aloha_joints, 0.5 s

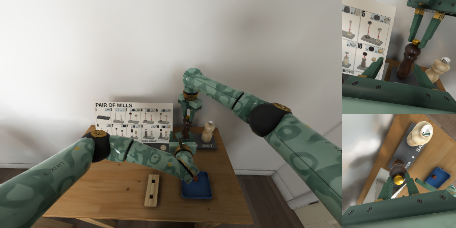R joints 88 8 -76 53 114 -117 -51, 604 -86 201, 0 -1 -100, -73 -68 1, 33. L joints 75 2 -110 94 32 -116 -32, 528 -46 154, 96 0 -27, 0 -100 0, 82. Torso joints 336. Base. Camera 152 0 602, 76 1 -65, 1 -100 0
[1.304, 0.036, -1.915, 1.647, 0.563, -2.032, -0.551, 0.75, 1.532, 0.146, -1.320, 0.925, 1.987, -2.042, -0.888, 0.30, 0.336, 0.000, 0.000, 0.000]

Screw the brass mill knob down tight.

[1.304, 0.036, -1.916, 1.646, 0.563, -2.031, -0.551, 0.75, 1.476, 0.129, -1.191, 0.927, 1.915, -2.134, -2.036, 0.30, 0.336, 0.000, 0.000, 0.000]
